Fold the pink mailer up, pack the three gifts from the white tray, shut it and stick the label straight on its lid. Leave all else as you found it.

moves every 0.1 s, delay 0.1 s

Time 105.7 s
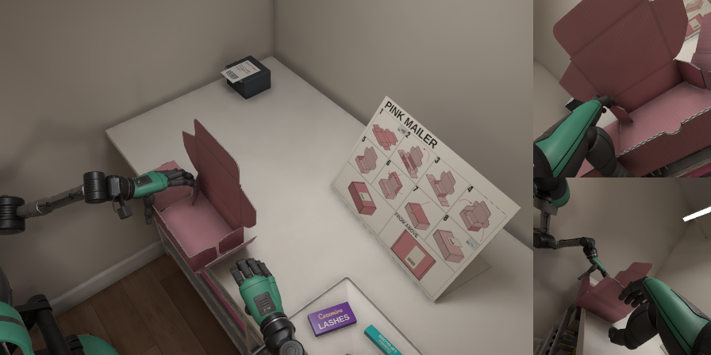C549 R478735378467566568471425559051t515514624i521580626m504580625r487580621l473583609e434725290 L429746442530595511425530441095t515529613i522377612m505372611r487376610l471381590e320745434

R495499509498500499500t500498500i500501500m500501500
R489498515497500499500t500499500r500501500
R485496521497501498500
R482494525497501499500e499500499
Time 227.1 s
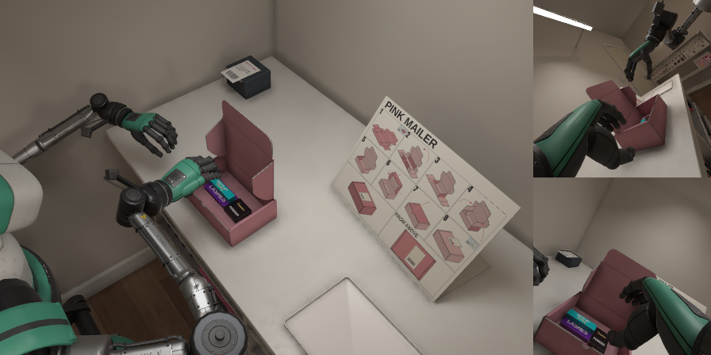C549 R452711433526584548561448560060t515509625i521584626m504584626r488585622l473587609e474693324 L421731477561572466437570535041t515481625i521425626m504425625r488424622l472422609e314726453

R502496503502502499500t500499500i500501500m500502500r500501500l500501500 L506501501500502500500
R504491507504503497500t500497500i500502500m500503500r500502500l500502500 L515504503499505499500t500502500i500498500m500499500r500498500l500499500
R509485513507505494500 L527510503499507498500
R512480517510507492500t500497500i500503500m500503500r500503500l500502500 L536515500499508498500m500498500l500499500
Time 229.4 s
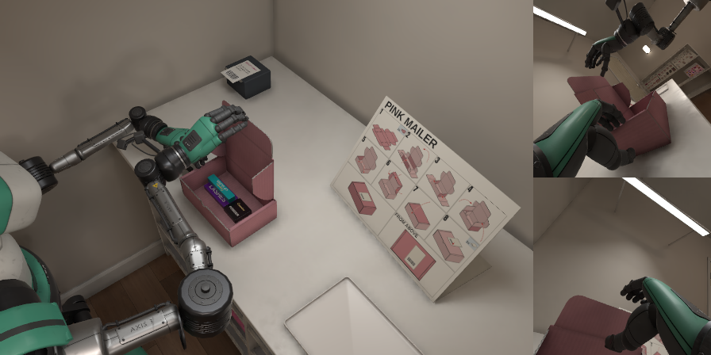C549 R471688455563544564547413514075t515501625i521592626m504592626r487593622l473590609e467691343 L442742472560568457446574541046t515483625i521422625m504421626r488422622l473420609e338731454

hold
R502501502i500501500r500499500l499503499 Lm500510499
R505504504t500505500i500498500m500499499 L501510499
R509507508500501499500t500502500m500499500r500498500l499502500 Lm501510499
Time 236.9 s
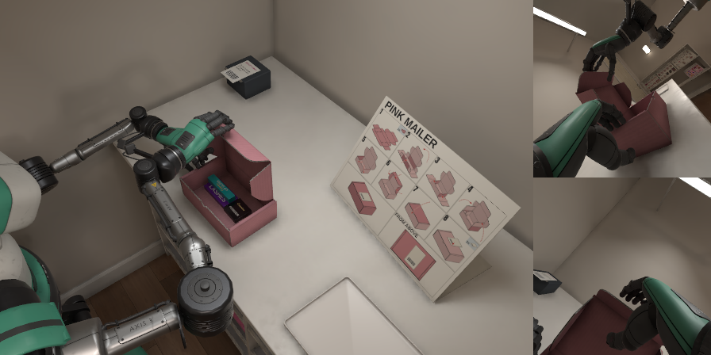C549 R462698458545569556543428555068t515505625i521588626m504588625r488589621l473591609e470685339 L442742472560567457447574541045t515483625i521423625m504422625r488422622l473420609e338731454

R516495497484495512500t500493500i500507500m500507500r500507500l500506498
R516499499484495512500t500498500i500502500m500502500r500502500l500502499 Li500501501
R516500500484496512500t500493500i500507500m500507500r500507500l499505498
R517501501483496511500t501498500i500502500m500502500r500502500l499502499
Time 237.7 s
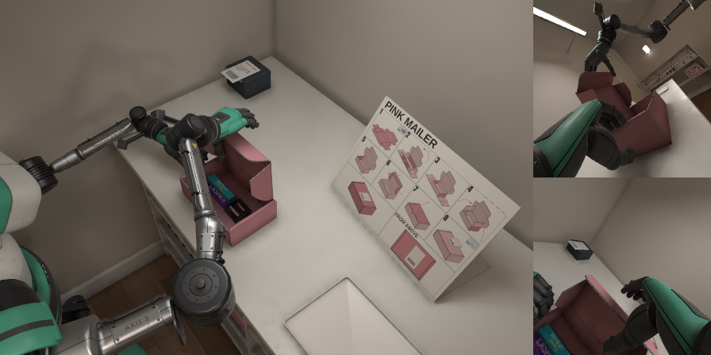C549 R472700455513597521551475583090t515494625i521599626m504599626r488600621l472599605e468675341 L442742472560568457447574541045t515483625i521423626m504422625r488422622l473420609e338730453

R484519486489500507500
R476513481490500506500l500505497
R472510478491500505500t500504501i499497501m500499500r500495500l500501500e502497496 Lm500518496
R472512478491500505500t500508502i500494502l500495502e502498496
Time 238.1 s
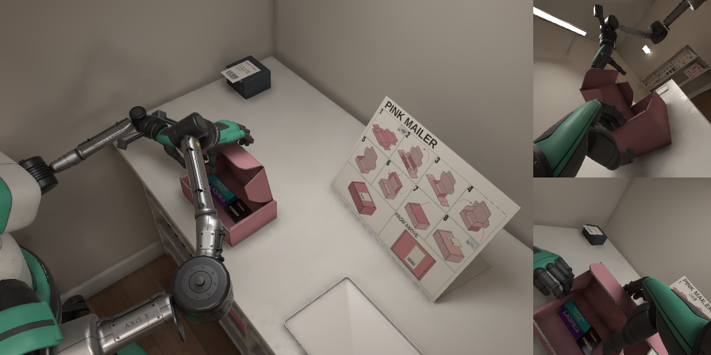C549 R466706449504600508552491585094t515493625i521603625m504601626r488601621l472601604e469676341 L442742472560567457447574541045t515483625i521423626m504422625r488422622l473420609e338730453

R475516481492500505500e502501496 Lm501518496
R478519484494500504500m500499500
R484518489496499503500l500499501
R490514493i500496501
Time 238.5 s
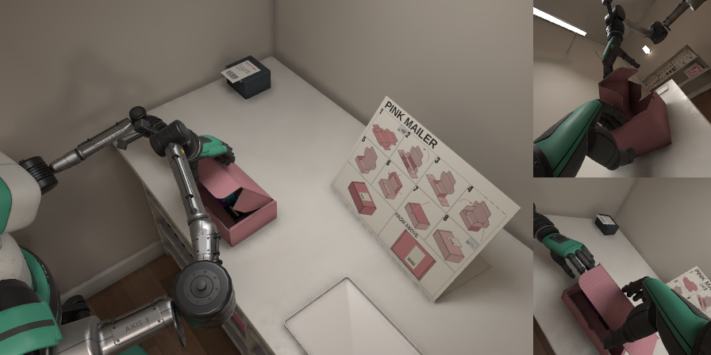C549 R454713439498600497552503585085t515500626i521601626m504599626r488596621l472596606e470678339 L442742472560567457447574541045t515483625i521423626m504422625r488422622l473420609e338730453

R496508497
R499504500499500500500
hold
hold
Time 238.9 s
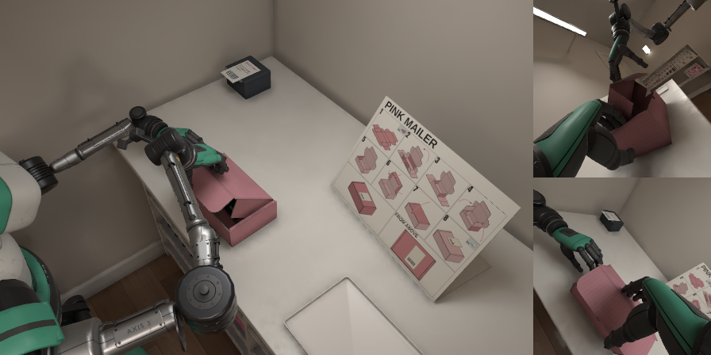C549 R452715437497600496552505586084t515501626i521600626m504599626r488596621l472597606e470678338 L442742472560567457447574541045t515483625i521423626m504422625r488422622l473420609e338730453

hold
Li500501499m500518495
hold
hold
hold
Lm501517496
hold
Li500500501
Lm501517496
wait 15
Li500500499
hold
hold
hold
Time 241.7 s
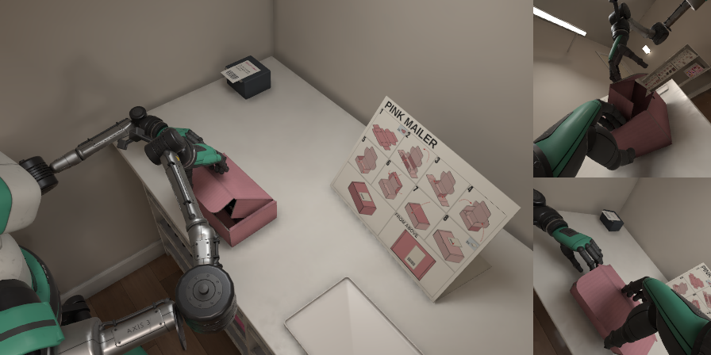C549 R452715438498600496552505586084t515501626i521600626m504599626r488596621l472597606e470678338 L442742472560567457447574541045t515483625i521422625m504423625r488422622l473420609e338730453

hold
Li500500501
hold
hold
Lm501516496
hold
hold
Li500501500
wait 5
Li500501499m500517496
hold
hold
Li500501500
hold
hold
hold
hold
Li499502501m500517497
R501502502501500500500
R502503503
R502503503502500499500
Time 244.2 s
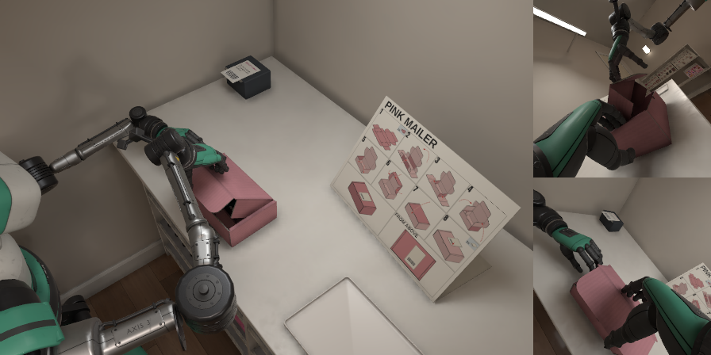C549 R452716438498600497552504586084t515501626i521599626m504599626r488596621l472597606e470678338 L442742472560567457447574541045t515483625i520423626m503423625r488422622l473420609e338730453

R503503504502500498500 Lm501517496
R503504504503500498500 Li501501499
R503504505503500499500
R502503505503500499500
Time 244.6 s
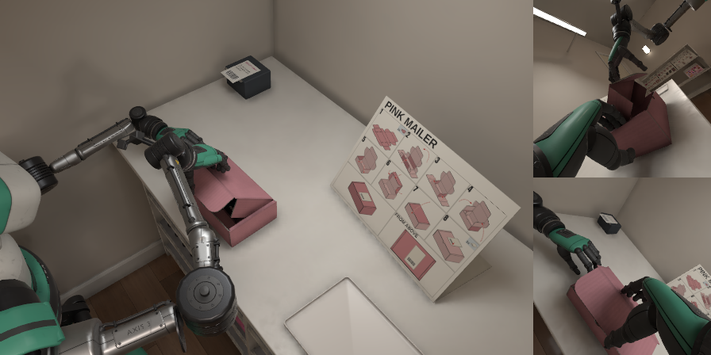C549 R453717439500600501552499586083t515501626i521598626m504599626r488596621l472597606e470679338 L442742472560567457447574541045t515483625i521423626m504422625r488422622l473420609e338730453

R503503505502500498500 Lm501517496
R503504504503500498500
R503505504505500497500
R503506503508500496500
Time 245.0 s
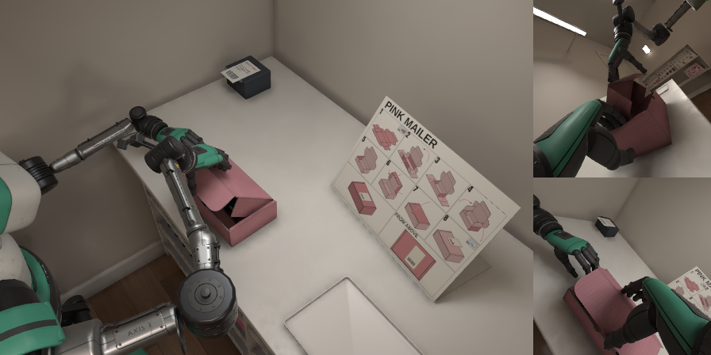C549 R454717441503600505552494585084t515500626i521598627m504599626r488596621l472597606e470680337 L442742472560567457447574541045t515483625i521423625m504423625r488422622l473420609e338730453

R502508503511500493500
R502510502513500492500
R502511502515500491500e505511485
R502513502516500490500
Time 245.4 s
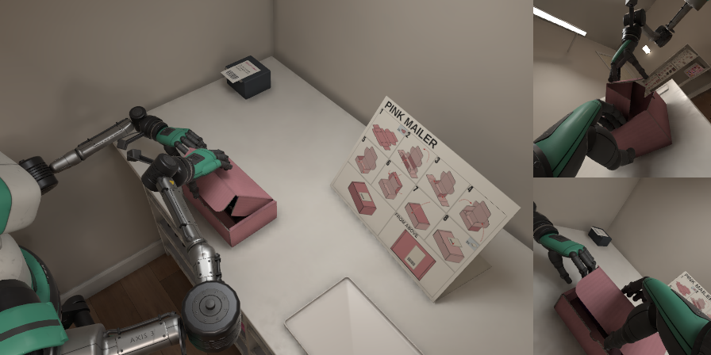C549 R455721442514596524550472582085t515499626i521598626m504599626r488596621l472597606e472685332 L442742472560567457447574541045t515483625i521423625m504423625r488422622l473420609e338730453

R503513503516500490500t499503500i500498500
R502513503515500491500t499504501i500497501m500499500
R502512503512500493500
R502510502509500495500i500497500r500499500
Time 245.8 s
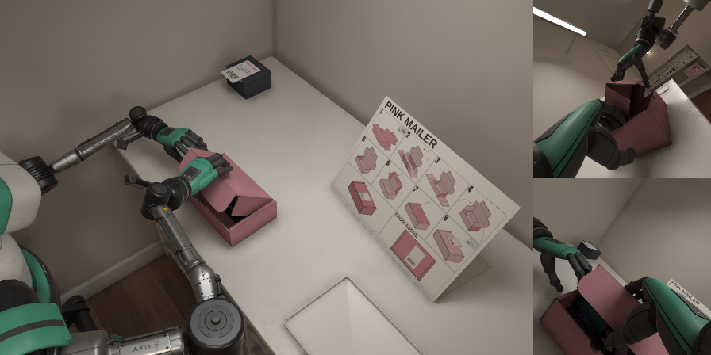C549 R455725443526587543545450574084t515500626i521599626m504599626r488596621l472597606e473692328 L442742472560567457447574541045t515483625i521423625m504423625r488422622l473420609e338731453

R502507502t500504500i500494501m500499500 Li499501501
R502504502502500499500t500505500
Rt500506500i500494501m500498500
Rt500506500i500493501m500498500r500499500l500499500 Li500501500
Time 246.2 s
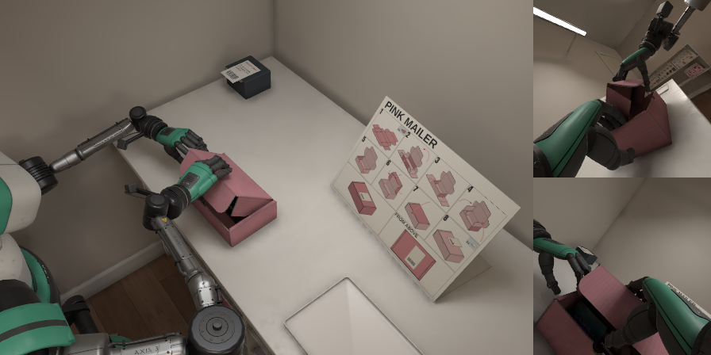C549 R456726444528584547543445572079t515503626i521597626m504598626r488596621l472597606e473694327 L442742472560567457447574541045t515483625i520423626m504423625r488422622l473420609e338730453

Rt499506500i500492501m500497500r500498500l500498501
Rt499507500i500490501m500497500
Rt499507500i500489501m500497500r500498500
R501500499498500501500t499507500m500497500r500498500l500498501 Li500501499
R500498496497500501500t499505500i500491501m500498500
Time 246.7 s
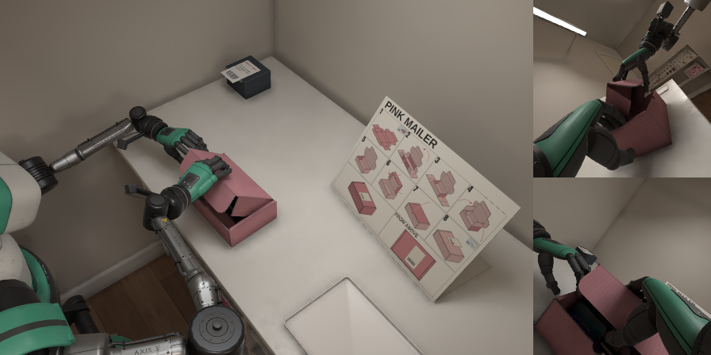C549 R456726444528584547543445571073t516508626i521597626m504594626r488593621l472595607e473694327 L442742472560567457447574541045t515483625i521423626m504423625r488422622l473420609e338730453

R498494492495500503500t499501500i500497501m500499500r500501500l500501500
R496491489493500504500t499499500i500499500m500499500r500501500e503484496
R495487490489499507500t499498500i500499500m500501500r500502500l500502499 Li501501500
R495486492485499508500t499499500m500499500r500501500
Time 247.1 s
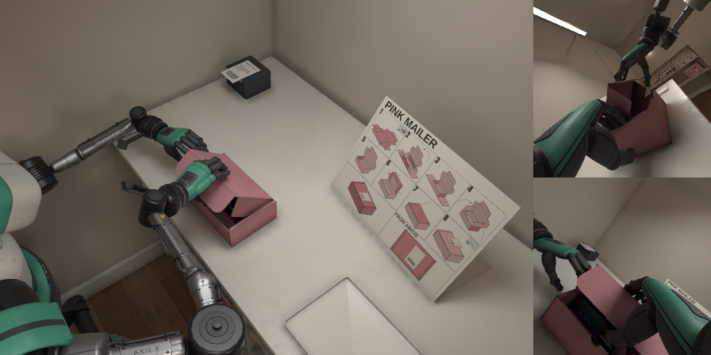C549 R454723440525588540546453575074t517508626i521599626m504595626r488593621l472594608e473691326 L442742472560567457447574541045t515483625i521423625m504423625r488422622l473420609e338730453

R496487496483500510500t499499500i500499501m500501500r500502500
R497489500483500510500r500501500 Li500501500
R500491502482499511500i500498501
R501493503482499511500t499491499i500501500r500501500l499504498 Lm500516495
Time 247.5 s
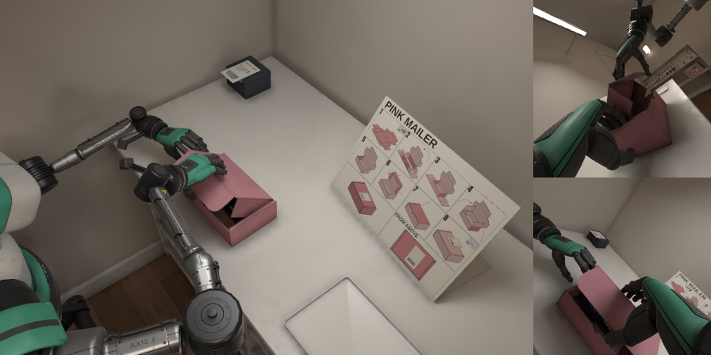C549 R452718437512597519550477583077t516506626i521600626m504596626r488595621l473593608e473683329 L442742472560567457447574541045t515483625i521423625m504423625r488422622l473420609e338730453

R502494503484500510500t499496499i500499500m500499500r500498500l500501500
R502495504486500508500t500500499i500497501m500498500
R502498504490500505500t500504500r500498500
R502500505495500503500i500496501
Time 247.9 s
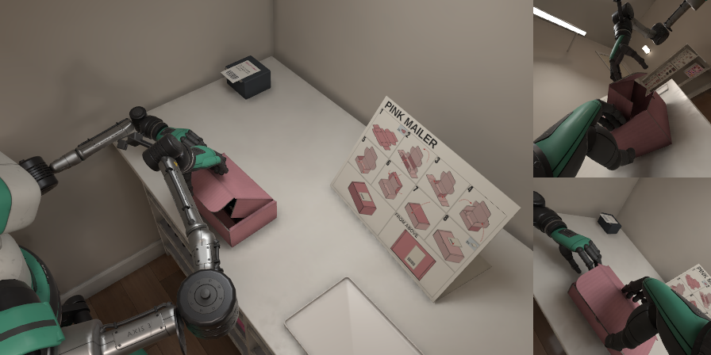C549 R452716437499600498551502586079t515503625i521600626m504595626r488594621l473594607e471679337 L442742472560568457447574541045t515483625i521423625m504422624r488422622l473420609e338730453

R503502505t500502500i500496500m500498500r500499500 Lm501517497
R504503505
R504503505r500499500l500499500e500498501
R503503505501500499500t500502500i500498500m500498500r500498500l500498501e500498501 Li499501501
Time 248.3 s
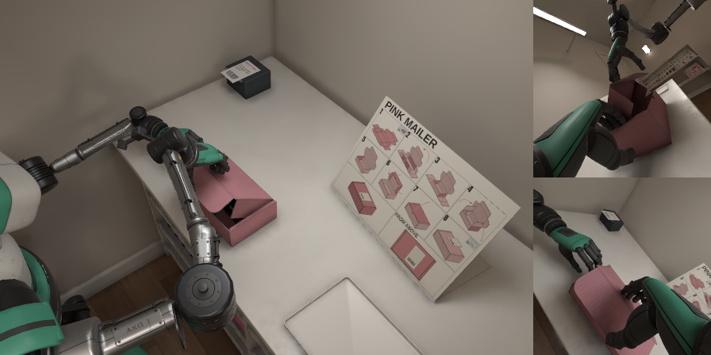C549 R453716439498600496551505586074t515506625i521596626m504593626r488593621l473594607e470678339 L442742472560568457447574541045t515483625i521423625m504422625r488422622l473420609e338730453

R503503505503500498500t500502500r500497500e501500498
R502504504505500497500t500502500m500498500
R502505503506500497500t500502500i500498500m500498500r500498500l500498501 Li500502500
R502505502506500497500t500502500i500498500
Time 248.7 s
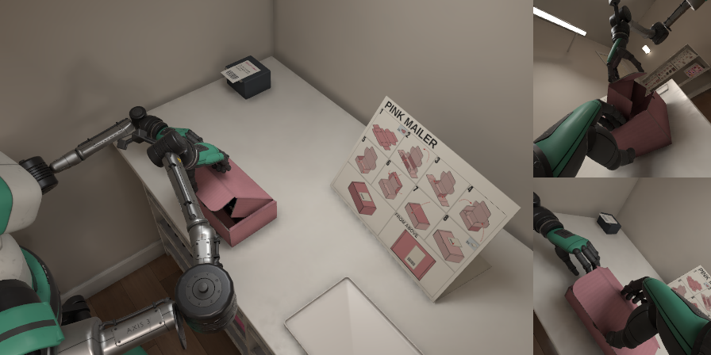C549 R454717440501600502552498586070t515507625i520594626m504591626r488590621l473592608e470679338 L442742472560568457447574541046t515483625i521422626m504422625r488422622l473420609e338731453

Ri500498500r500499500 Li500502499
Rt500503500i501498500m500499500r500499500l500499500
R501502502m500499500r500498500
R501502502500500500500m500498500l500499500
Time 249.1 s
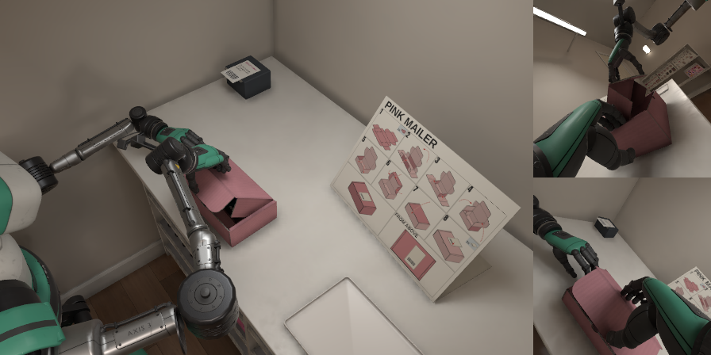C549 R454718441503600505552494586068t515508625i521593626m504590626r488589621l473590609e471679337 L442742472560568457447574541045t515483625i521423625m504422625r488422622l473420609e338731453

Rt500503500i500498500r500498500l499499500
Ri500498500m500498500
Ri500497500l500499500
Rt500503500r500499500l500499500
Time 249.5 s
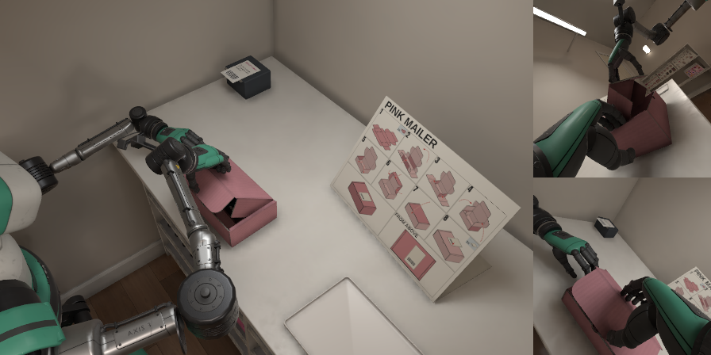C549 R454718441503600505552494585065t515510625i521592626m504588626r488587621l472589609e471679337 L442742472560567457447574541045t515483625i521423625m504422625r488422622l473420609e338731453

Rt500503499m500499499
R501500501498500501500t500504499i500497500m500498499r500498500l500498500 Li501501500
R501498501495500503500i500496500m500498500r500498500
R502496502490500506500t500504500i500495500m500496500r500496500l500497500 Lm500518496
R501495502487500507500t500504500i500494500m500496500r500496500l500497500
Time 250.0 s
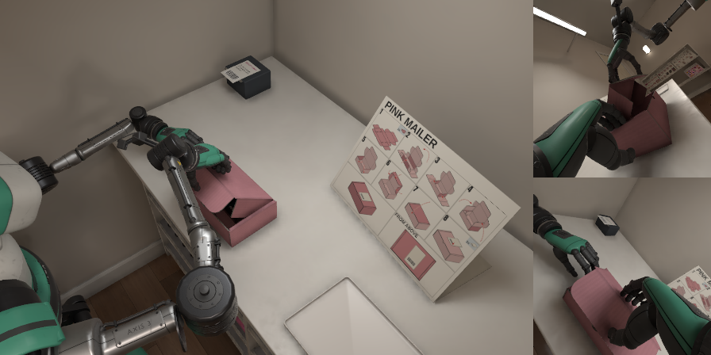C549 R454717441501600501552499586060t516513624i521590626m504586625r488585621l473586609e470679338 L442742472560567457447574541045t515483625i522423625m504422625r488422622l473420609e338731453

R501495503488500507500t499495500m500499500r500501500l500501500
R501496503491500506500t499499500i500501500r500499500l500499500
R502498504494500504500t500504500i500498500m500499500 Li499502500m501518496
R502500504t501511499i500497500m500497500r500497500l500497500
